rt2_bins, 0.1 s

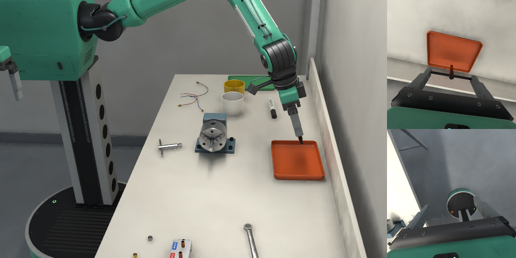R 569 101 303, 0 0 -100, 0 -100 0, 110. L 366 860 134, -1 29 -96, -100 -6 -1, 99. Camera 1511 750 756, -86 -14 -49, -13 99 -5

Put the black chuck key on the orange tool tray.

0 128 128 128 128 128 128 0 128 133 120 129 129 127 48
